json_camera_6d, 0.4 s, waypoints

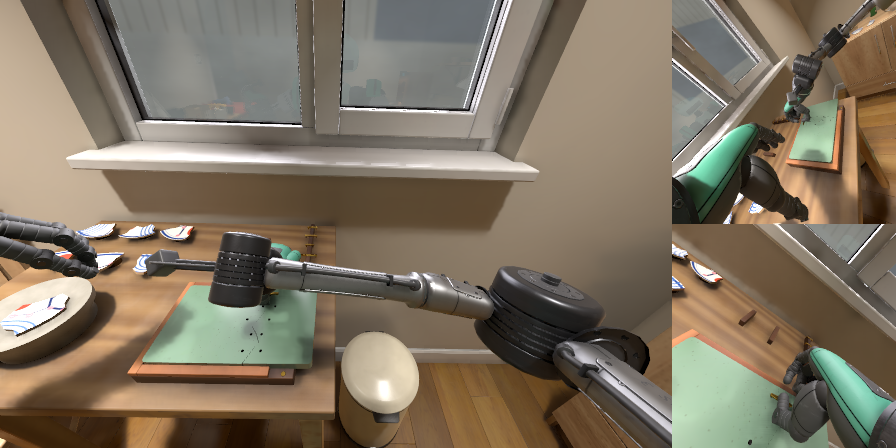R -125 122 448, -8 75 66, 3 -66 75, 5, tips 17 33 105, 18 62 108, 6 43 74, -10 40 66, -22 39 59. L -343 79 263, 18 73 67, -77 52 -36, 93, tips 15 8 124, 21 -101 126, 4 -101 126, -13 -102 122, -28 -102 104. Base. Camera 389, 3 -83 -55
{"right": {"position": [-0.125, 0.122, 0.448], "rotation": [-0.996, -0.082, -0.033, 0.030, -0.657, 0.753], "gripper": 0.005, "thumb": [0.017, 0.033, 0.105], "index": [0.018, 0.062, 0.108], "middle": [0.006, 0.043, 0.074], "ring": [-0.010, 0.040, 0.066], "little": [-0.022, 0.039, 0.059]}, "left": {"position": [-0.343, 0.079, 0.263], "rotation": [0.608, 0.450, -0.654, -0.774, 0.521, -0.361], "gripper": 0.093, "thumb": [0.015, 0.008, 0.124], "index": [0.021, -0.101, 0.126], "middle": [0.004, -0.101, 0.126], "ring": [-0.013, -0.102, 0.122], "little": [-0.028, -0.102, 0.104]}, "base": [0.000, 0.000, 0.000]}

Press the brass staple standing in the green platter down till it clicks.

{"right": {"position": [-0.124, 0.129, 0.454], "rotation": [-0.996, -0.083, -0.026, 0.034, -0.649, 0.760], "gripper": 0.005, "thumb": [0.018, 0.031, 0.107], "index": [0.018, 0.062, 0.108], "middle": [0.006, 0.044, 0.074], "ring": [-0.010, 0.041, 0.065], "little": [-0.021, 0.039, 0.060]}, "left": {"position": [-0.343, 0.079, 0.265], "rotation": [0.608, 0.449, -0.655, -0.774, 0.521, -0.361], "gripper": 0.093, "thumb": [0.015, 0.007, 0.124], "index": [0.021, -0.101, 0.126], "middle": [0.004, -0.101, 0.126], "ring": [-0.013, -0.101, 0.121], "little": [-0.028, -0.102, 0.104]}, "base": [0.000, 0.000, 0.000]}
